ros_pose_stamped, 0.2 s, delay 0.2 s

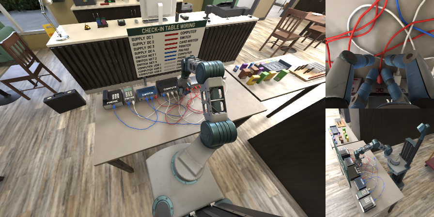R 591 -217 42, -6 0 -100, 69 73 -4, 24, tips 0 -27 158, 27 0 157, 0 17 159, -17 0 159. Base. Head -17 54. Camera 10 141 719, 56 -17 -81, -30 -95 0
pose: {position: {x: 0.5909, y: -0.2175, z: 0.0424}, orientation: {x: -0.369, y: -0.929, z: 0.012, w: 0.025}}
gripper: {position: 0.0245}
thumb: {thumb_x: 0.0000, thumb_y: -0.0266, thumb_z: 0.1575}
index: {index_x: 0.0269, index_y: 0.0000, index_z: 0.1571}
middle: {middle_x: 0.0000, middle_y: 0.0168, middle_z: 0.1593}
ring: {ring_x: -0.0168, ring_y: 0.0000, ring_z: 0.1594}
base: {forward: 0.0000, left: 0.0000, turn_left: 0.000}
head: {pan: -0.301, tilt: 0.941}

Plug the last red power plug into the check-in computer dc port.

pose: {position: {x: 0.5831, y: -0.2170, z: 0.0315}, orientation: {x: -0.377, y: -0.924, z: 0.024, w: 0.058}}
gripper: {position: 0.0319}
thumb: {thumb_x: 0.0000, thumb_y: -0.0251, thumb_z: 0.1575}
index: {index_x: 0.0246, index_y: 0.0000, index_z: 0.1571}
middle: {middle_x: 0.0000, middle_y: 0.0264, middle_z: 0.1583}
ring: {ring_x: -0.0254, ring_y: 0.0000, ring_z: 0.1577}
base: {forward: -0.0001, left: 0.0000, turn_left: 0.000}
head: {pan: -0.300, tilt: 0.941}
